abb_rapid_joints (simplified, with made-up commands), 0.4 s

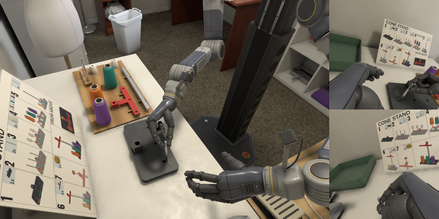R joints -55 31 34 72 -8 -33 58, 595 152 118, 29 79 -55, 94 -34 1, 0, tips 16 39 124, 16 56 125, 6 45 63, -10 43 56, -22 42 51. L joints 65 65 -80 58 126 -62 -14, 573 298 170, -9 -82 -57, -99 11 0, 96, tips 15 12 123, 21 -106 124, 4 -106 125, -13 -107 122, -28 -104 102. Torso joints 608. Base. Camera 843 442 663, -44 -53 -72, -79 61 3
T_ROB_R: MoveAbsJ [-55.4,30.6,34.5,71.7,-7.6,-33.2,57.9], v10, fine, tool0;
T_ROB_R: g_MoveTo 0.0;
T_ROB_R: Set_thumb [15.7,38.8,123.8];
T_ROB_R: Set_index [16.2,56.4,125.3];
T_ROB_R: Set_middle [6.4,45.1,63.1];
T_ROB_R: Set_ring [-10.2,43.2,55.7];
T_ROB_R: Set_little [-22.0,41.8,51.0];
T_ROB_L: MoveAbsJ [64.9,64.9,-80.4,58.1,126.0,-61.8,-14.3], v10, fine, tool0;
T_ROB_L: g_MoveTo 96.0;
T_ROB_L: Set_thumb [15.0,12.0,123.1];
T_ROB_L: Set_index [21.1,-105.7,124.2];
T_ROB_L: Set_middle [4.0,-106.2,125.3];
T_ROB_L: Set_ring [-12.5,-106.9,121.6];
T_ROB_L: Set_little [-28.1,-104.4,102.2];
Set_torso [608.1];
Set_base [0.0,0.0,0.0];

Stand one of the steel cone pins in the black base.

T_ROB_R: MoveAbsJ [-55.2,30.4,34.5,70.2,-7.5,-31.6,58.0], v30, fine, tool0;
T_ROB_R: Set_thumb [17.9,51.3,119.7];
T_ROB_R: Set_index [18.3,43.5,120.3];
T_ROB_R: Set_middle [6.4,45.1,62.9];
T_ROB_R: Set_ring [-10.3,43.5,55.4];
T_ROB_R: Set_little [-21.4,41.1,51.2];
T_ROB_L: MoveAbsJ [64.8,64.9,-80.4,57.9,126.0,-61.8,-14.3], v10, fine, tool0;
Set_base [-0.1,-0.1,0.0];
